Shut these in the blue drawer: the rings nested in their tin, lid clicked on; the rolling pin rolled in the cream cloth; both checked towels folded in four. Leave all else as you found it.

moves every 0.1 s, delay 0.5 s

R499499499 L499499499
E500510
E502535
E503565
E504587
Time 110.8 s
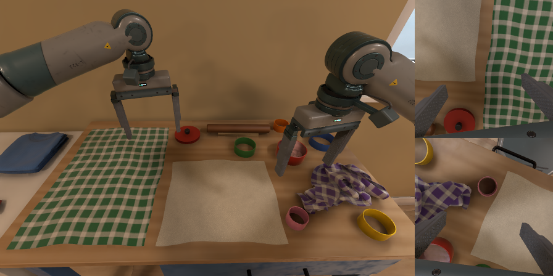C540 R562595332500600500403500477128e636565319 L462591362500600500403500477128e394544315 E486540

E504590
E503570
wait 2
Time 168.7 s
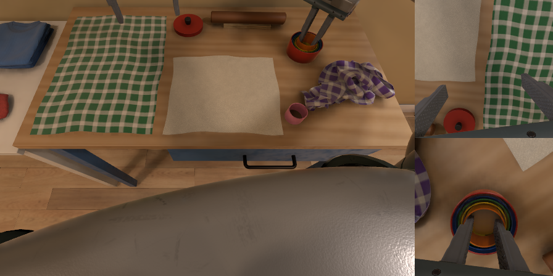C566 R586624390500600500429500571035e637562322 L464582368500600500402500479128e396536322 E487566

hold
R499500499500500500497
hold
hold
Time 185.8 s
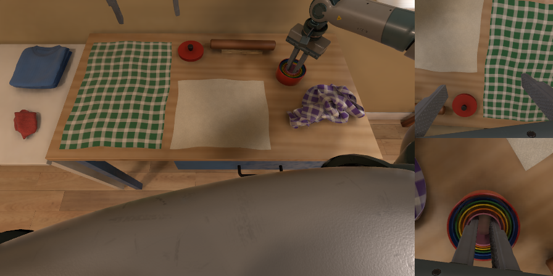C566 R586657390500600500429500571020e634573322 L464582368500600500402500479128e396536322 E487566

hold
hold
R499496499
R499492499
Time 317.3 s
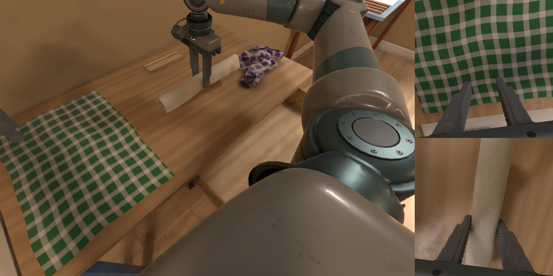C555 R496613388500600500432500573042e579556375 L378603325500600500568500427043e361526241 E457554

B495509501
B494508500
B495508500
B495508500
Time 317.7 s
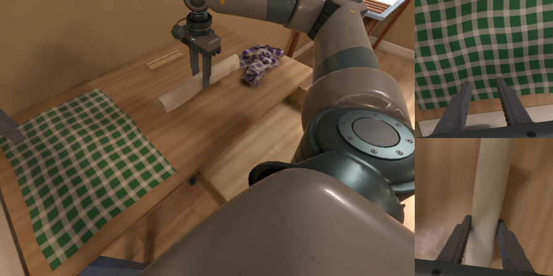C555 R496613388500600500432500573042e579556375 L378603325500600500568500427043e361526241 E457554

B496507500
B496506500
B497505501
B498504501
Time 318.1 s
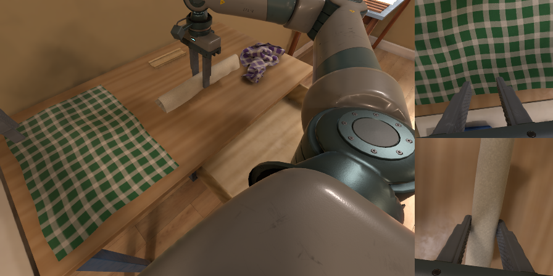C555 R496613388500600500432500573042e579556375 L378603325500600500568500427043e361526242 E457554

hold
hold
B499501500
B498502500
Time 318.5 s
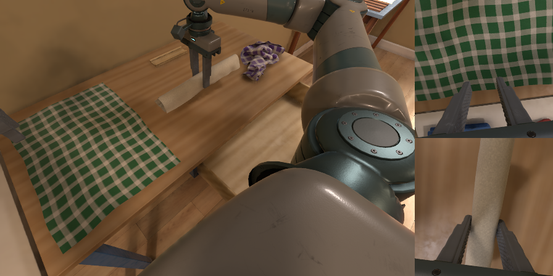C555 R496613388500600500432500573042e579556375 L378603325500600500568500427043e361526242 E457554

L500499497 B498503500
B497505500
B496506500
B496507500
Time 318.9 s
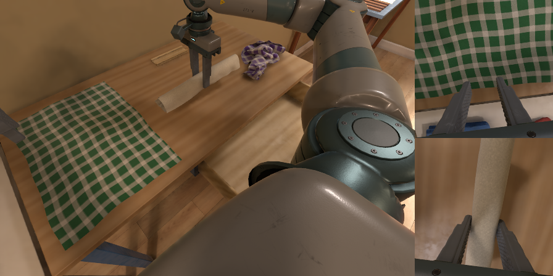C555 R496613389500600500432500573042e579556375 L378603325500600500568500427043e361526242 E457554

B496508500
B495508500
B495508501
B495509501
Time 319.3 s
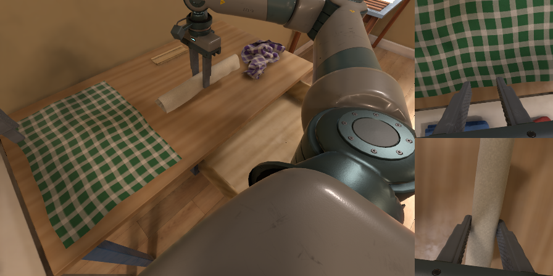C555 R496613388500600500432500573042e579556375 L378603325500600500568500427043e361526241 E457554

B495509500
B495508500
B495507501
B496507501
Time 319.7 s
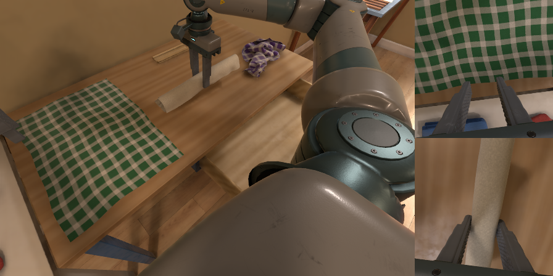C555 R496613388500600500432500573042e579556375 L378603325500600500568500427043e361526241 E457554

B496506500
B497504500
B498503500
hold
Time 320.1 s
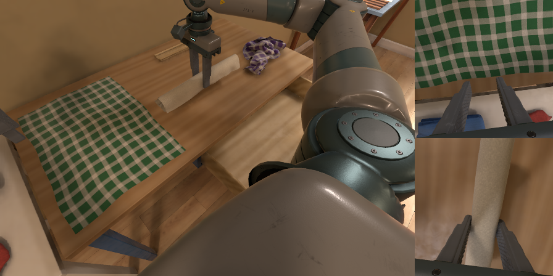C555 R496613388500600500432500573042e579556375 L378603325500600500568500427043e361526241 E457554

hold
hold
hold
hold
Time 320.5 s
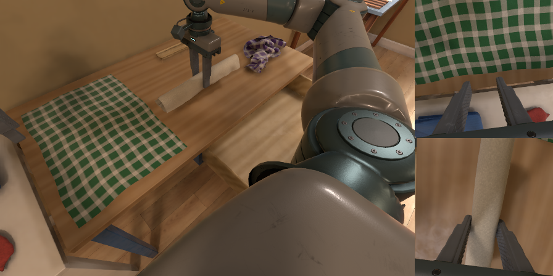C555 R496613389500600500432500573042e579556376 L378603325500600500568500427043e361526242 E457554

hold
R502498498
R505498497
R512498496
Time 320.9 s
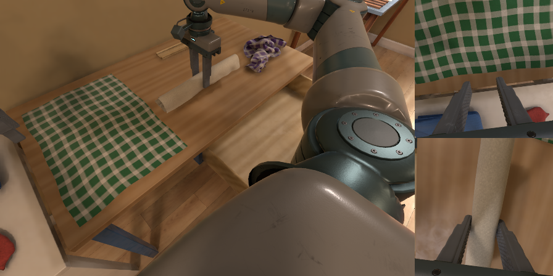C555 R496613388500600500432500573042e579556375 L378603325500600500568500427043e361526242 E457554

R518498494
R525499492
R532499491
R539500489
R545500488
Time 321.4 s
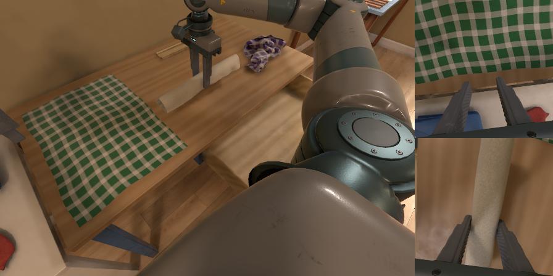C555 R497613388500600500432500573042e581556375 L378603325500600500568500427043e361526242 E457554

R549500487
R550501487
R550502486
R550503485
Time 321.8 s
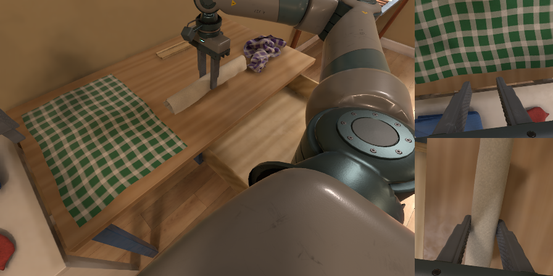C555 R503613387500600500432499573042e587555372 L378603325500600500568500427043e361526242 E457554

R550504485
R550506485
R550508485
R549510484
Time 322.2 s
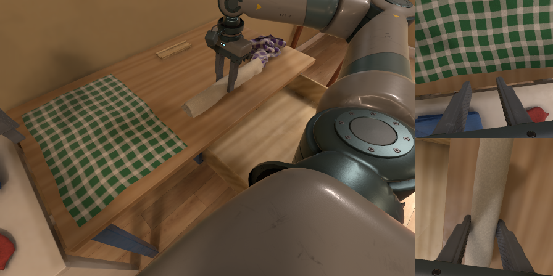C555 R520614383499600501432499573042e605554361 L378603325500600500568500427043e361526242 E457554

R548513483e534492460
R547516482
R544518481
R543521480
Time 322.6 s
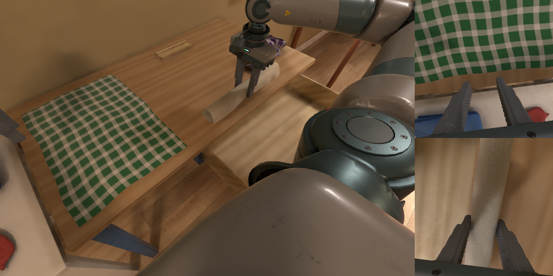C555 R536616378500600501432499573042e619551349 L377603325500600500568500427043e361526242 E457554

R541524478
R539526478
R536527476e518492465
R535529476
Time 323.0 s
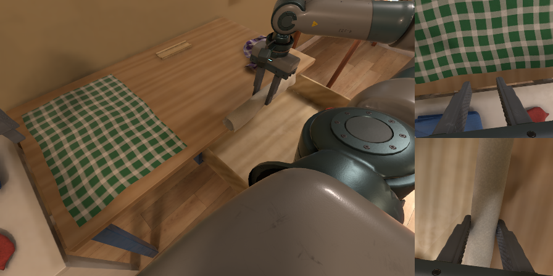C555 R552621373500600500432499573042e630548335 L377603325500600500568500427043e361526242 E457554

R533530475
R532532474
R530532473
R528531473
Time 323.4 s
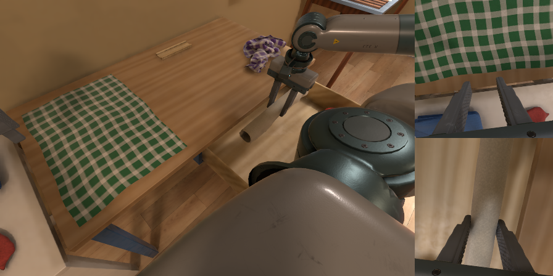C555 R563629368500600500432499573042e636545325 L377603325500600500568500427043e360526242 E457554

R526529474e505496482
R523526476e505499483
R518522479
R515517483
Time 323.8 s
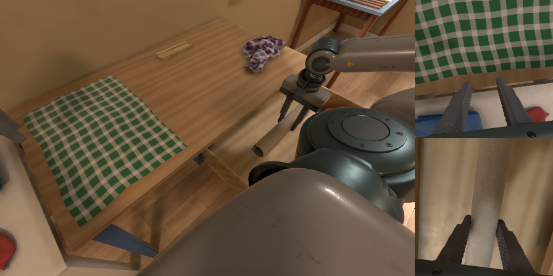C555 R574640360500600500432499573042e640543315 L377604325500600500568500427043e360526242 E457554

R510512487
R507507491499501499500
R504503495
hold
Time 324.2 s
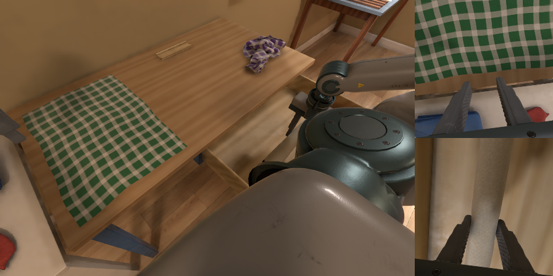C555 R583650351500600500432499573042e643540306 L377603326500600500568500427043e360526242 E457554

R500499499500500500500
hold
hold
hold
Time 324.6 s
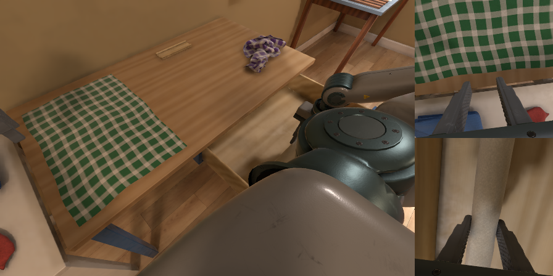C555 R587654348500600500432500573042e643540305 L377603326500600500568500427043e360526242 E457554

R500498499
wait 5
R501500497
R503502496
R505506493
R507509492
R508512490
R508512490
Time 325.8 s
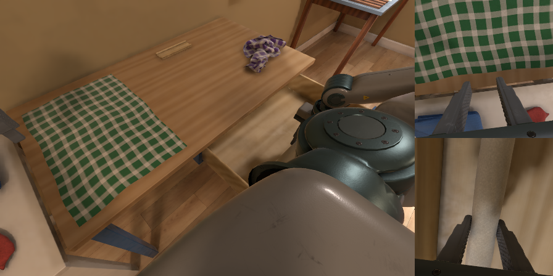C555 R587655347500600500432500573042e643540305 L377603326500600500568500427043e360526242 E457554

R509512489e502505495
R509512489e503503494
R510511488
R510510488
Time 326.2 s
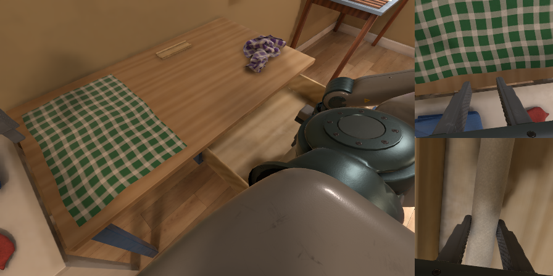C555 R589658346500600500432500573042e643540305 L377603326500600500568500427043e360526242 E457554

R508508490
R506506492
hold
R502500497
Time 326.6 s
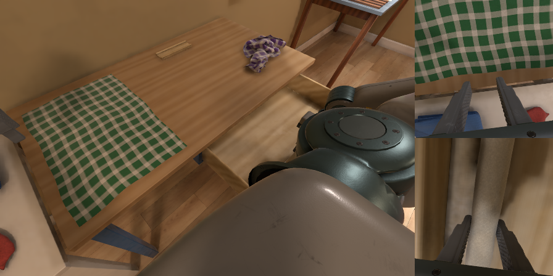C555 R592662343500600500432500573042e644541303 L377603326500600500568500427043e360526242 E457554

hold
hold
hold
R500498499501500500504
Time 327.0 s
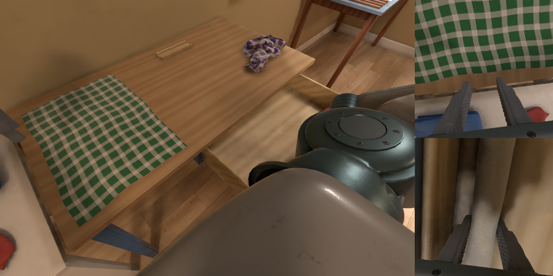C555 R594665340500600500432500573042e644541302 L377603326500600500568500427043e360526242 E457554

hold
R499499499500500500510
R499499499500500500503
R500499499
hold
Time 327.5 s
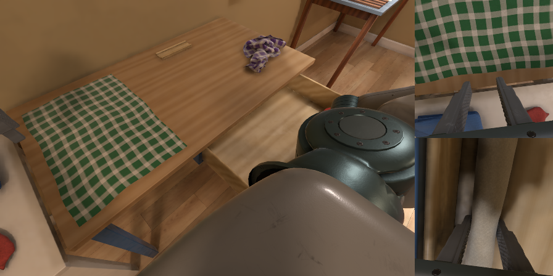C555 R594666340500600500432500573042e644541302 L377603326500600500568500427043e360526242 E457554

R500499499500500500508
hold
hold
hold
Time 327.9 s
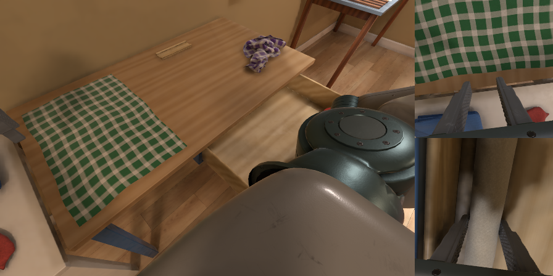C555 R594666340500600500432500573045e644541302 L377603326500600500568500427043e360526242 E457554

hold
hold
hold
hold
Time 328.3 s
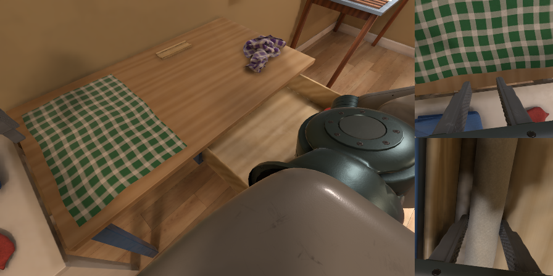C555 R594666340500600500432500573053e644541302 L377603326500600500568500427043e360526242 E457554

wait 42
R500499499500500500508
hold
hold
hold
hold
hold
R500496499
R500492499
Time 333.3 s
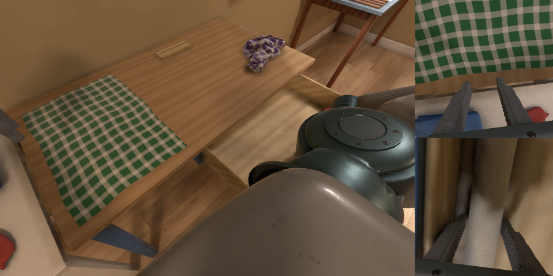C555 R594666340500600500432500573061e644541302 L377603326500600500568500427043e360526242 E457554

R500485499
R499478500
R497472501e502489487
R496469503
R493468505
R491469508
R487470511
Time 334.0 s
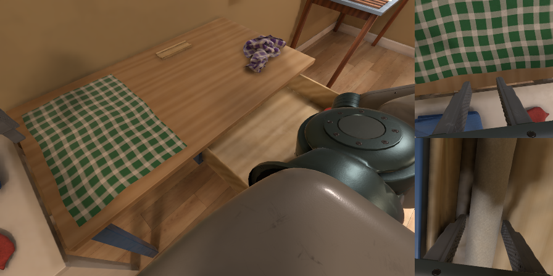C555 R594662340500600500432500573061e644538300 L377603326500600500568500427043e360526242 E457554

R485472513500500500497
R482475514
R480477515501500500494e498503513
R478479516
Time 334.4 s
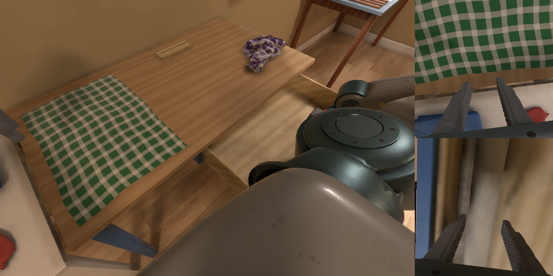C555 R592652342500600500432500573061e645534297 L377603326500600500568500427043e360526242 E457554

R478479516500500500497
R479480515
R481482514
R485486511
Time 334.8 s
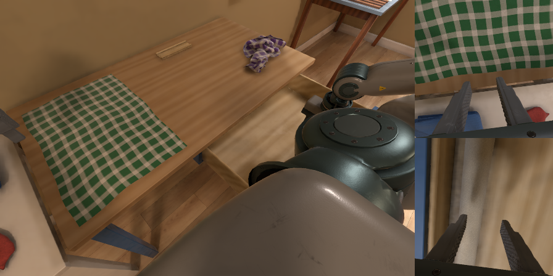C555 R588644346500600500432501573054e644533299 L377603326500600500568500427043e361526242 E457554

R490490507
R494494504
hold
R499498500
